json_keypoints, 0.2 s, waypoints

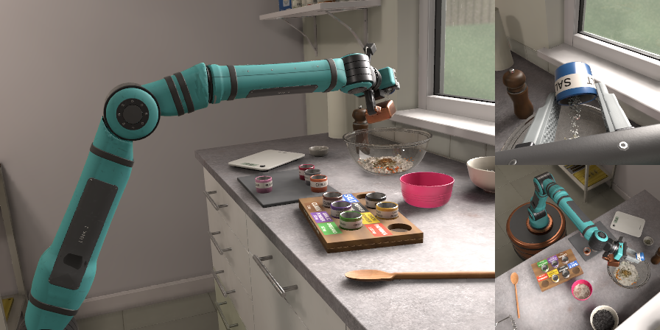R 1038 -191 242, 91 32 -28, 39 -87 28, 44. Camera -75 -1156 410, 52 81 -25, 83 -56 -7
{"arm": {"points": [929.2, -229.2, 275.6, 1025.5, -163.4, 233.0, 1050.5, -219.1, 251.1]}}

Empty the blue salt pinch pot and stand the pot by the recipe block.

{"arm": {"points": [924.9, -230.8, 241.8, 1029.2, -165.9, 251.1, 1047.0, -218.7, 253.3]}}
